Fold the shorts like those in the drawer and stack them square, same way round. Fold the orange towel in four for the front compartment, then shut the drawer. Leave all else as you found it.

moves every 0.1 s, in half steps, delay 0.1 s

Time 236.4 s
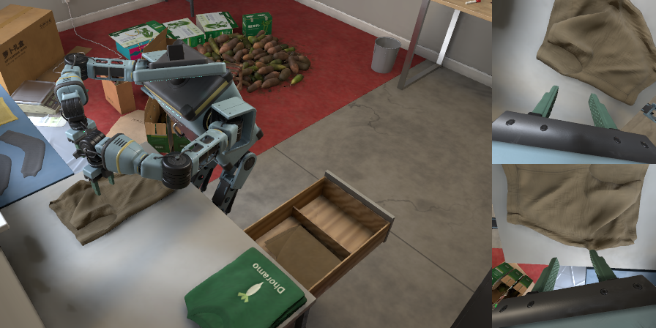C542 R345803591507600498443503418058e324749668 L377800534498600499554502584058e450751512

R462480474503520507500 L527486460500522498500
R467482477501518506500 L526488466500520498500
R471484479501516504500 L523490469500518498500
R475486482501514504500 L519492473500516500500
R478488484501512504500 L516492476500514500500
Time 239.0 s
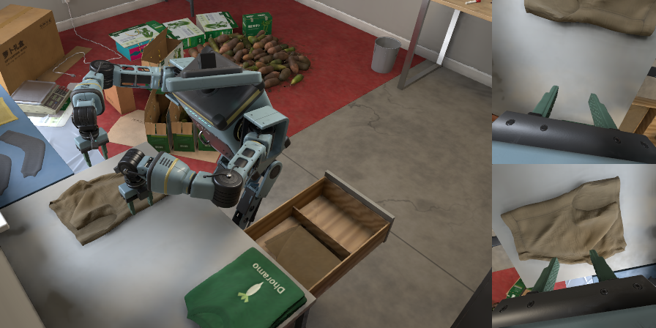C542 R363796569500600500425500434058e357744646 L417796506500600500575500566058e491751493

hold
hold
hold
hold
hold
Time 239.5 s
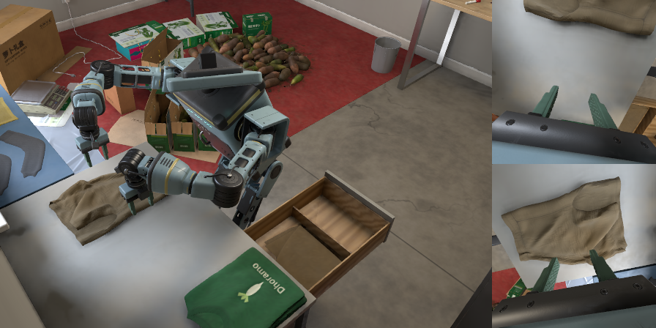C542 R363796569500600500425500434058e358744646 L417796507500600500575500566058e492751493

hold
R506504503500504500492 L495504505500496500492
R513506506500510500500 L492506509500490500500
R519510509500514500500 L488510512500486500500
R523512510500516500500 L483512516500484502500
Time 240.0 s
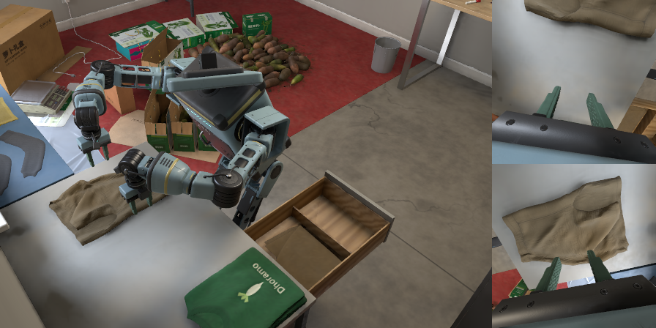C542 R364797569500600500423500437050e358744646 L416796507500600500573500568050e491751493

R527516510500520500500 L481516519500480502500
R530516513500524500500 L480518523500476500500
R536520516500526498500 L476520526500474500500
R542522517500530498500 L471522528500470502500
R547524520500534500500 L469524531500466502500
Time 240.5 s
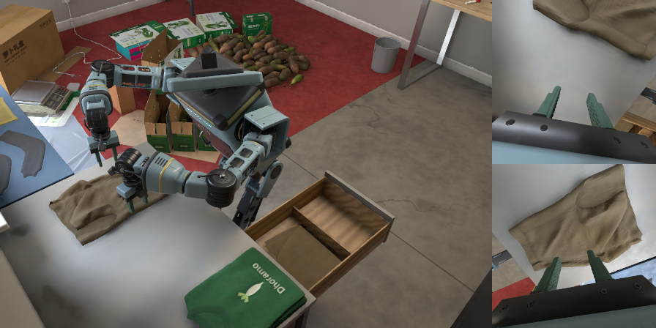C542 R372801573500600500412500453050e357745649 L411801513499600500558501581050e486753495

R549524520500536500500e499498506 L468524533500464502500
R551526522500536498500e500494502 L466526535498464502500
R551526522500538498500 L466528537500462502500e464506521
R551528522502538500500 L466528537500462502500
R551526520500538500500 L464524535500462502500
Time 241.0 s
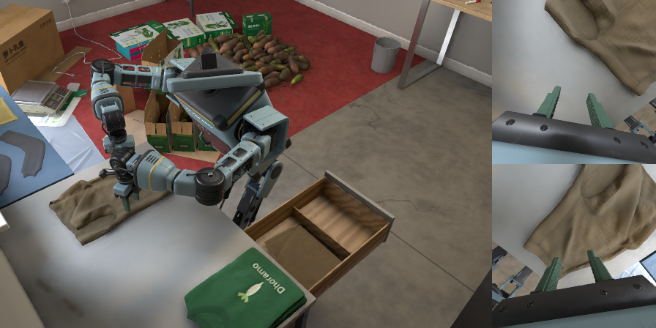C542 R385808578500600500401500484050e357745650 L402808522498600499528502596050e476756500

R551530520500538498500 L466530535500464502500
R549528520500538498500 L466528535500464502500
R550530518500536500500 L468528535500462502500
R548532516500536500500 L470530534500462502500
R545534511500536498500 L475536530500464502500
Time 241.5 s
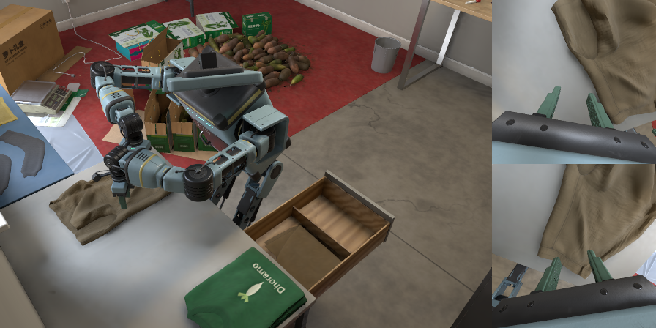C542 R399815583500600500402500519050e357747647 L393815531496600497494503600050e467759507

R541538507500536498500 L476540526500464502500
R542540505502536500500 L476540526502464500500e476516524
R540540502500536500500 L477540527502466500500
R538538502500534500500 L480536525502468502500
R534534503500530500500 L482532523502470502500
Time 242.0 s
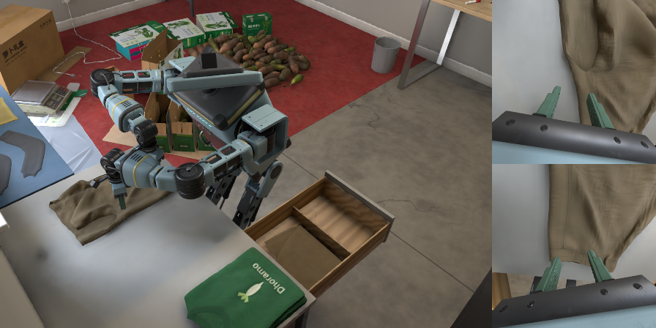C542 R411825585500600500413500550050e359752639 L386825539497600497461502592050e460764514

R530530503500526498500 L485530520502474500500
R526528502500524498500 L485528516500476500500
R524524502500522500500 L487524516500480502500
R520520503500518500500 L490520513500482502500
R516516503500514500500 L490514511500486500500
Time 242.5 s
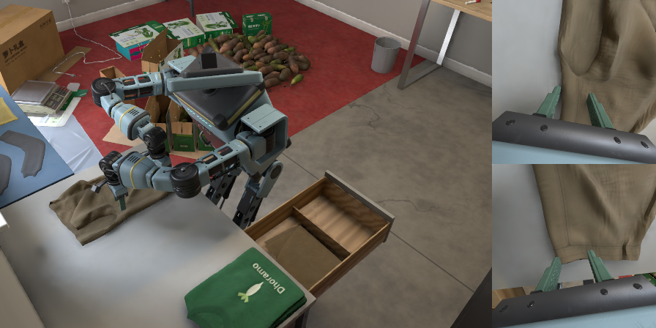C542 R419833586500600500428500570050e361758632 L382833544496600496440501580050e455769519

R512512500500510500500 L492512509502490500500
R506506499 L495506505502494500500
R502502500500502500500
hold
hold
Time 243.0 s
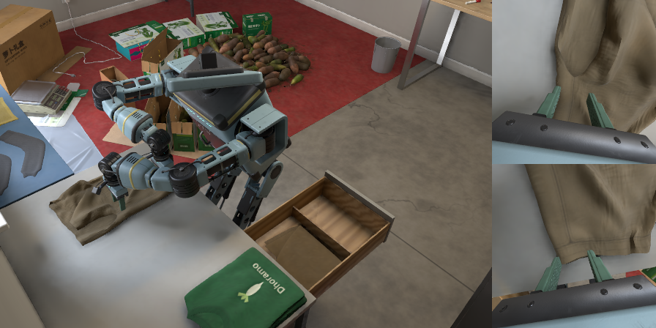C542 R421836586500600500434500575050e361760630 L381836546496600497434500575050e454771521

R500506500e500498498 L500508500
R500516500e503502494 L500516500
R500524500 L500524500
R500530500 L500528500
R502534500 L500534502
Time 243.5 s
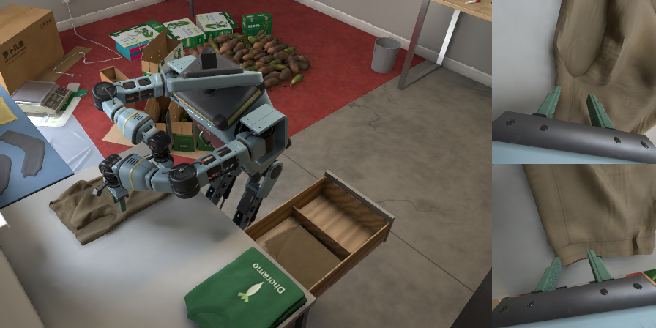C542 R421839586500600500434500575050e362761630 L381838546496600497434500575050e454772522

R502534502 L500534502e499512506
R500528500 L500528500
R500518500 L500518500
R500510500 L500510500
R500504500
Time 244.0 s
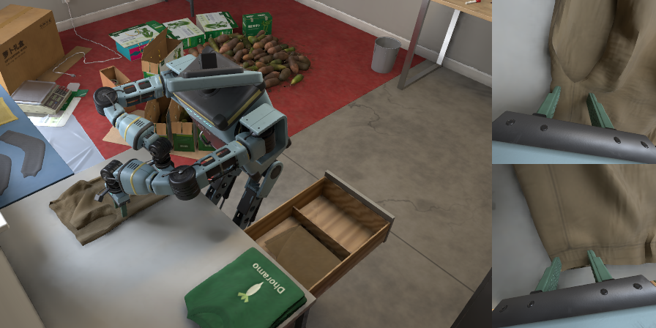C542 R422846586500600500434500575050e362766629 L381846546496600497434500575050e454776523

hold
hold
R500502500 L500502500
R500504500
L500502500
R500504500
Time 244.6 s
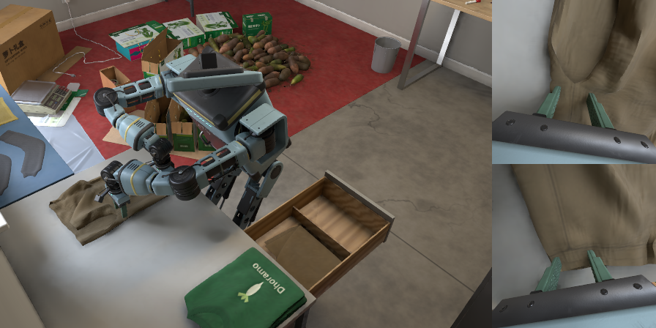C542 R422847586500600500434500575050e362766629 L381847546496600497434500575050e454776523

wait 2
R500502500500500500497 L500500500500500500497
R500502500500500500508 L498500500500500500508
R500502500500500500497
L500500502500500500497
hold
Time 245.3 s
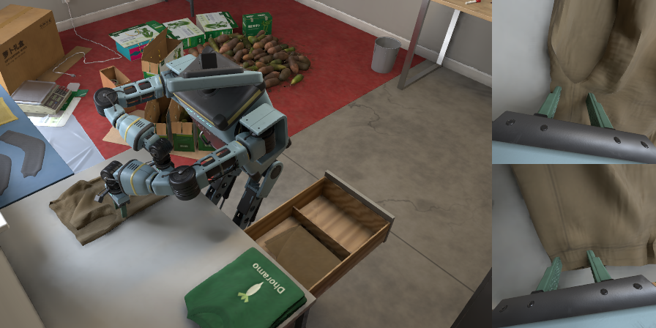C542 R422847586500600500434500575046e362766629 L381847546496600497434500575048e454776523

R500502500500500500497 L500502500500500500497
hold
R500502500500500500497 L500500500500500500497
hold
R500502500500500500497 L500500500500500500497
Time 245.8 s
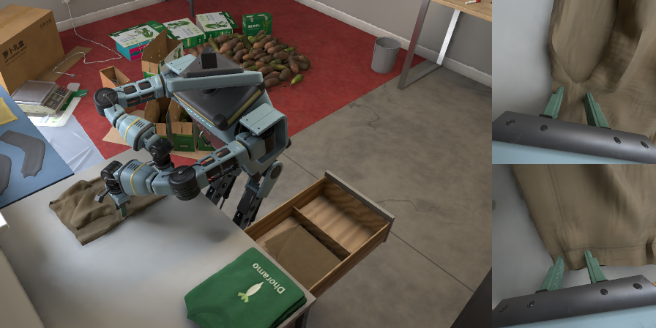C542 R422847586500600500434500575039e362766629 L381847546496600497434500575039e453776523

hold
R500502500500500500497 L500500500500500500497
hold
R500502500500500500497 L498500500500500500497
hold
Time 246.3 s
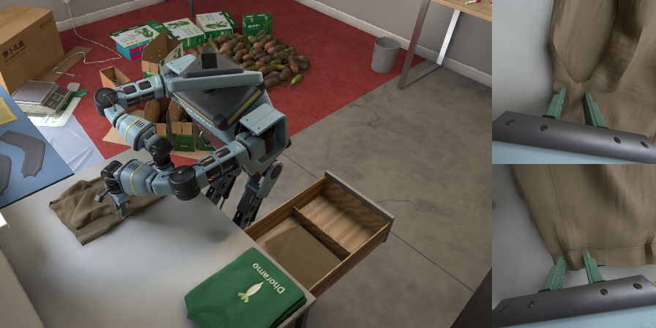C542 R422847586500600500434500575034e362766629 L381847546496600497434500575033e453776523

R500502500500500500497 L500502500500500500497
hold
R500502500500500500497 L500500500500500502497
L500500500
R500502500500500500497 L500500500500500500497
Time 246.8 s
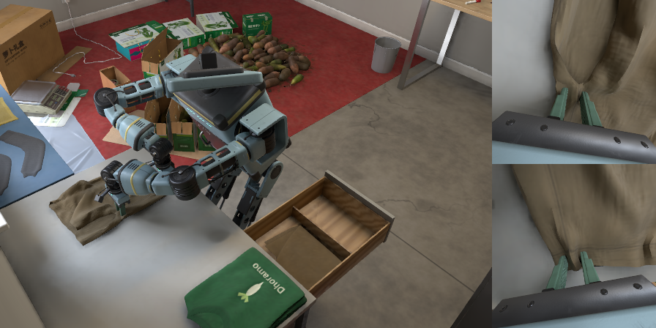C542 R422847586500600500434500575026e362766629 L381847546496600496434500575024e454776523

hold
R500504500500500500497 L500502500500500500497
hold
R500502500500500500497 L500500500500500500497
hold
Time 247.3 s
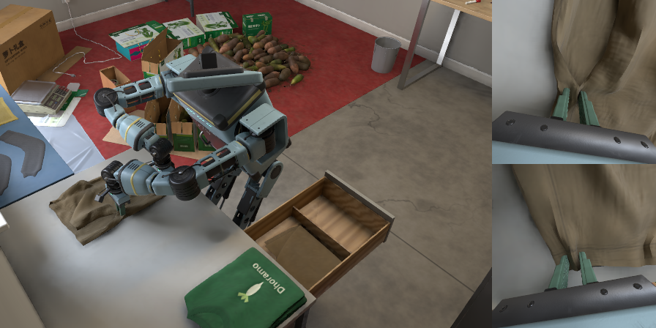C542 R422847586500600500434500575021e362766629 L381847546496600496434500575018e454776523

R498502502500500500497 L498500500500500500497
hold
R500504500500500500497 L500500500500500500497
R500504500
R500504500500500500497 L500500500500500500497
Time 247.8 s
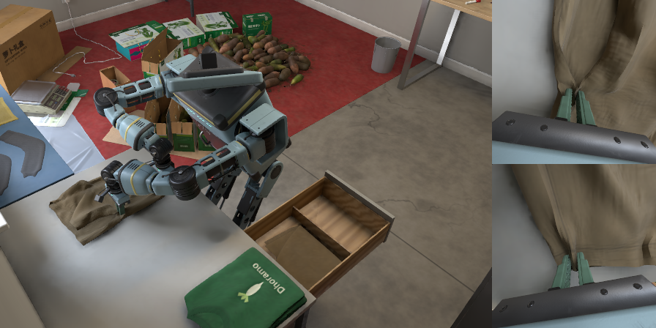C542 R422847586500600500434500575014e362766629 L381847546496600496434500575010e454776523

hold
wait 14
R500502500500500500494
R500502500500500500494
R500504500500500500494
R500504502502500500495
